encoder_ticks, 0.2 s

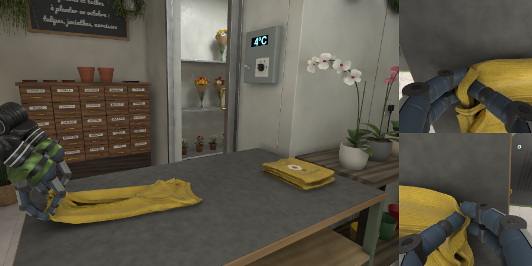R joints -34 -15 135 -15 -75 -155, 384 -48 846, 10 10 -99, -98 -14 -11, 0, tips 0 -9 145, 12 3 147, -12 4 146. L joints -33 -18 136 -20 -76 -150, 378 71 846, 11 -8 -99, 99 -3 12, 0, tips 0 9 144, 12 -4 146, -12 -5 146. Torso joints 555. Base. Camera 571 -671 1166, 31 93 -22, 95 -32 1
1666,1874,3580,1875,1195,283,0,0,-9,145,12,3,147,-12,4,146,1676,1845,3601,1826,1186,341,0,0,9,144,12,-4,146,-12,-5,146,555,0,0,2048

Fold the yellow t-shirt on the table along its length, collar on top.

1640,1838,3608,1862,1198,306,0,0,14,132,12,-16,136,-12,-13,137,1648,1812,3627,1813,1183,368,0,0,-12,132,12,14,136,-12,13,137,555,0,0,2048
